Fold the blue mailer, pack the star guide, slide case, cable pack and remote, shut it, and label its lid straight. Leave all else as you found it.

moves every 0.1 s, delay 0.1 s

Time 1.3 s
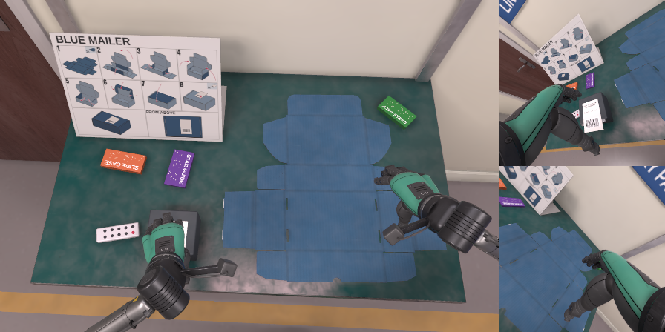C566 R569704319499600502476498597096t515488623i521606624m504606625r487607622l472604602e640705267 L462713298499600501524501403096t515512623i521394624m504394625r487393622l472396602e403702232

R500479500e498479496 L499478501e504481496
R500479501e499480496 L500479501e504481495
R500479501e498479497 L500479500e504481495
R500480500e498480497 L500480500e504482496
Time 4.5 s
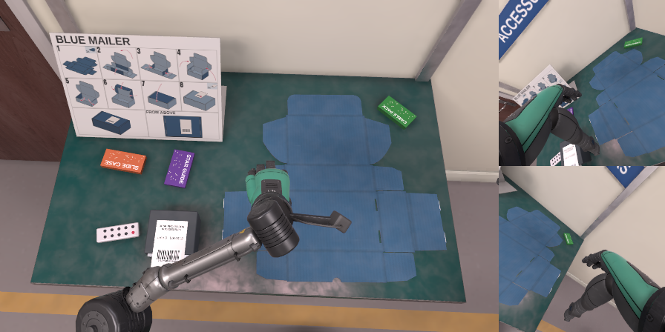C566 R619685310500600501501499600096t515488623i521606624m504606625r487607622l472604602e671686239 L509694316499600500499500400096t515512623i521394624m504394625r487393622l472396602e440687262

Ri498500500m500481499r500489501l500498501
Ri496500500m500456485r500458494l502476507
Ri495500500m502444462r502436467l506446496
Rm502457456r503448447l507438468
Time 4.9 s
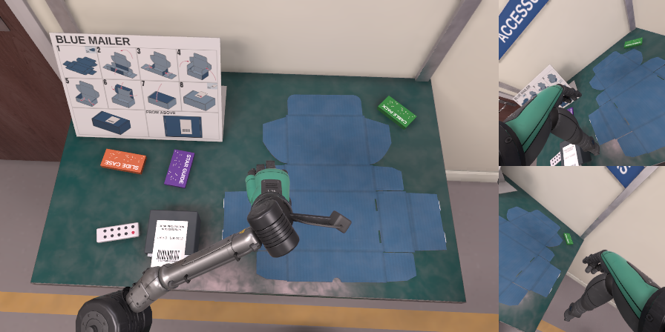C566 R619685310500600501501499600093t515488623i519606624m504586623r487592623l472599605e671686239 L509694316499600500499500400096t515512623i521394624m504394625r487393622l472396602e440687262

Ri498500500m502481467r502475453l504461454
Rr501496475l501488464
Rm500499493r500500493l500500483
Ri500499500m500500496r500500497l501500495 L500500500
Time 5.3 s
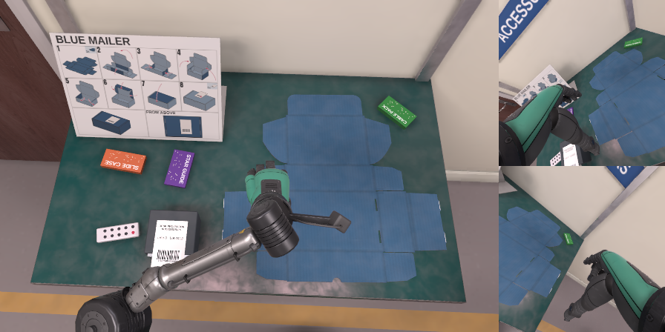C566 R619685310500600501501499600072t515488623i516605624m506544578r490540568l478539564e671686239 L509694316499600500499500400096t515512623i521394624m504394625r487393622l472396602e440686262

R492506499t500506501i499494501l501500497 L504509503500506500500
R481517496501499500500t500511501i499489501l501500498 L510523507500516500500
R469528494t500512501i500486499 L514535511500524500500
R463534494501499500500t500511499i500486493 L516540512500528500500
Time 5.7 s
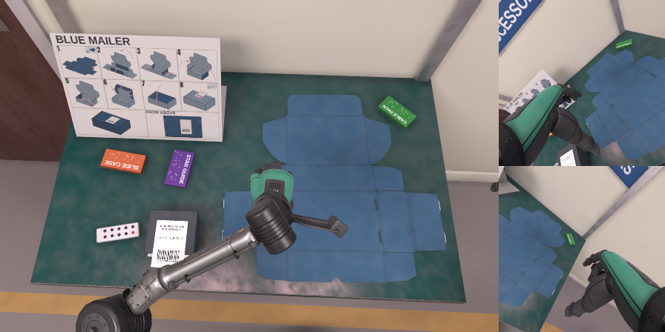C566 R614690309500600502501498600060t515496624i515596625m506544575r490540566l479539560e671687240 L512700318499600500485500401096t515512623i521394624m504394625r487393622l472396602e440689261

R459537493501499500500t500510494i500487486 L516541513500529499500
R458538493501498500500t500512486i501490484 L517542513501529499500
R458538492501498500500t500511484i500497492 L517541513501529499500
R458538492501499500500t500507492i500499498 L517541513501529500500
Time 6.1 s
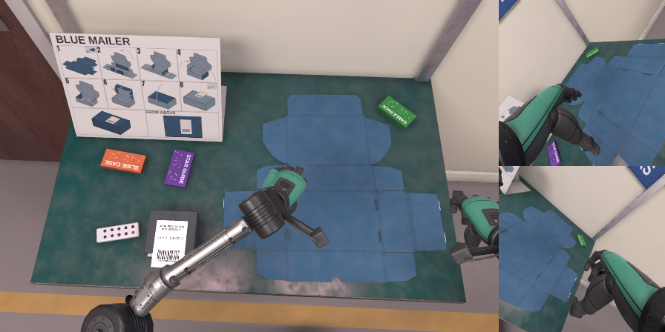C566 R597705307500600503499497600036t516511616i516579610m506544575r490540566l479539560e667694245 L519717323499600500447500415096t515512623i521394624m504394625r487393622l472396602e439696258

R458538492502499500500t500505501i501493497m500500498r500501498l500500499 L517541513501529500500
R458539492502498500500t500500499i500498498m500500499r500501500l500501500 L518542513501529499500e514514508
R458539492t500502499i500498500 L518542513500529499500
R458538492501498501500t500500495i499503500m500500501r500500501l500500501 L517540514500529500500
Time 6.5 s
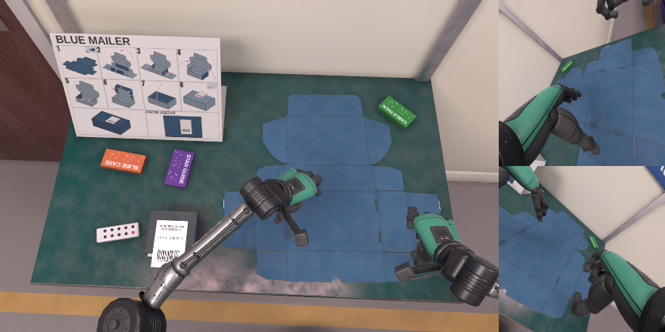C566 R580721304500600505497495600029t516516611i516576607m506544573r490540565l479539559e659703253 L526734328500600500418500443096t515512623i521394624m504394625r487393622l472396602e444703260

R458538493t500500497 L517541513501529500500
R458538493501499500500e471522514 L516541513501528500500
R458538492502499500500e469521513 L513541511501524500500
R458538492502498500500e469521510 L510540508501517500500
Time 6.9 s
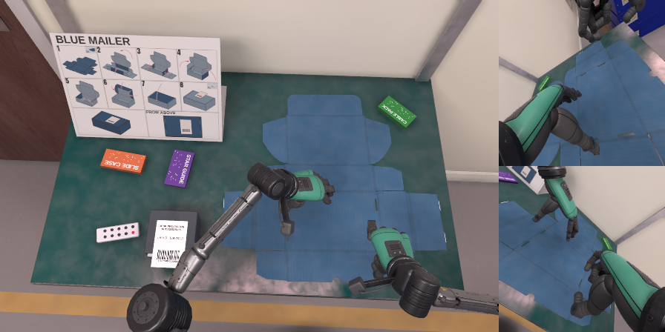C566 R563737302500600506495494600030t516516607i516578608m506544574r490540566l478539560e647713259 L533751333500600499402500480096t515512623i521394624m504394625r487393622l472396602e454709266

R458539492e468522507 L506535504501509500500
R458538492501498500500e467520505 L502527502
R464538494e472518501 L500517501
R474538497502499501500e481515498 L499507500
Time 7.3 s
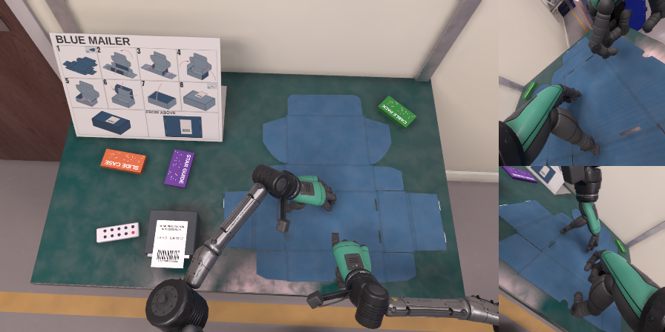C566 R546753299500600507493493599030t516516607i516578608m506544574r490540566l478539560e634721263 L535764334500600500400500492096t515512623i521394624m504394625r487393622l472396602e462713269

R486534501
R495528504
R500518504500500500500
hold
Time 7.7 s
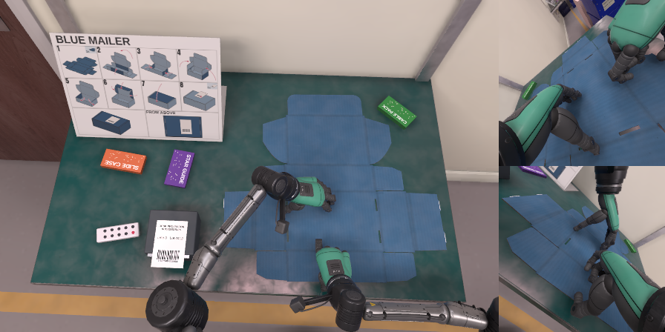C566 R541766300499600509492491599030t516516607i516578608m506544574r490540566l478539560e628726262 L535765334501600500400501492096t515512623i521394624m504394625r487393622l472396602e462714268

hold
hold
R501505501t501499500 L500504500
R501508501 L500507500
L500507500
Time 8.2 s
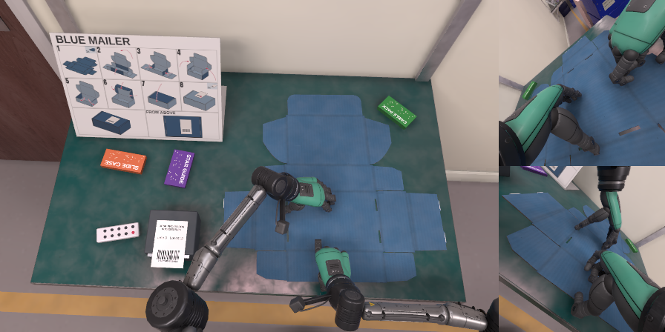C566 R541766300499600509492491599030t515516607i516578608m506544574r490540566l478539560e628727261 L535765334501600500400501492096t515512623i521394624m504394625r487393622l472396602e462714268

hold
Rt502498501 L499507501
Lm499499501
R501507500t503497501
R501502492 L499511500
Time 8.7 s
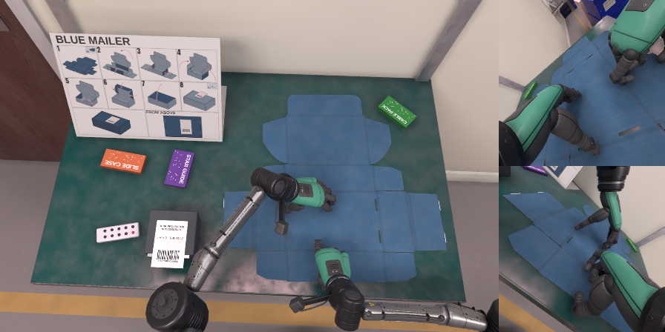C566 R540766300499600508492492599029t515517607i516578608m506544574r490540566l478539560e628727261 L535765334502600501400502492096t515513623i521394624m504394625r487393622l472396602e462715268

R501498485 L499515501
R501501487 L499516500m499498502
R501505497 Lt500498501m498498502
R501505507t499501500
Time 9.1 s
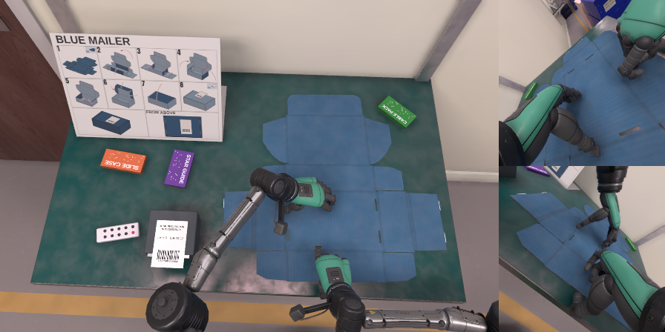C566 R541766295500600509492491599032t517514607i516578608m506544574r490540566l478539560e628728260 L536765334503600502400503492096t516514622i521394624m505395625r487393622l472396602e462715268

R501503513 Lt500497501
R501503517t499502499e500495504 Lm498497502
R501502516e500495505 Lt500497501
R501501512t499502499
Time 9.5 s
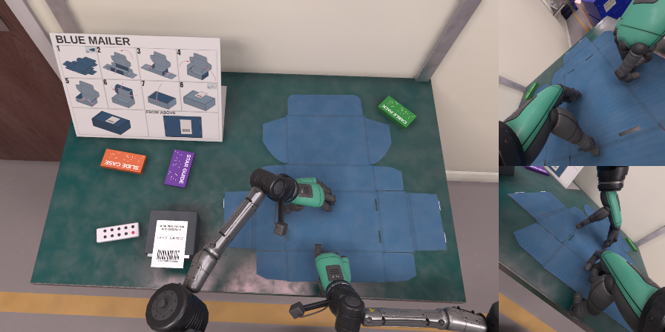C566 R540767298499600509492491599032t517515607i516578608m506544574r490540566l478539560e628728260 L535765334503600502400503492096t515514623i521394624m505395625r487393622l472396602e462715268

R502499511t499503499 Lt500497501m498497501
R502494510t499504499 Lm498496501
R502488510
R501481512t498506497 Lt501496501m498496500
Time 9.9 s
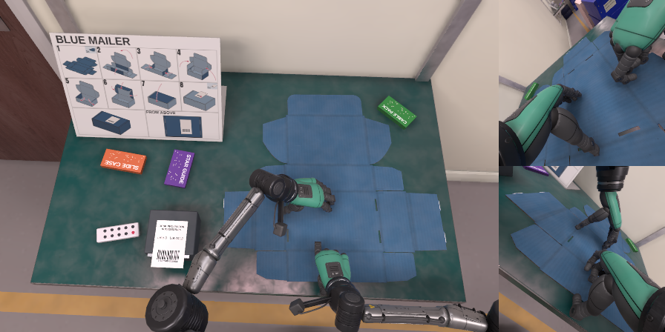C566 R540766298500600508492492599034t517512609i516578608m506544574r490540566l478539560e628727261 L535765334503600502400504492096t515513623i521394624m504394626r487393622l472396602e462715268

R501477515t497507496
R501476520t497508496
R501480521t497509495
R502493512
